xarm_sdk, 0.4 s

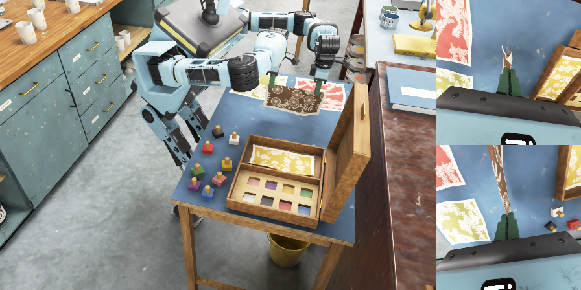R 374 73 186, 0 0 -100, 26 -97 0, 2. L 558 118 187, -1 0 -100, 26 -97 0, 2. Base. Camera 834 -1132 996, -38 63 -67, 86 52 0
right.set_servo_cartesian([374.2, 72.8, 186.5, -179.8, 0.1, 15.1])
right.set_gripper_position(19)
left.set_servo_cartesian([557.6, 118.1, 186.8, 179.9, 0.4, 14.9])
left.set_gripper_position(18)
base.move(0.0, 0.0, 0.0)

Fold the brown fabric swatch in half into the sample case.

right.set_gripper_position(28)
left.set_servo_cartesian([557.9, 118.3, 186.7, 179.9, 0.4, 14.9])
left.set_gripper_position(29)
base.move(4.0, -15.9, 0.0)
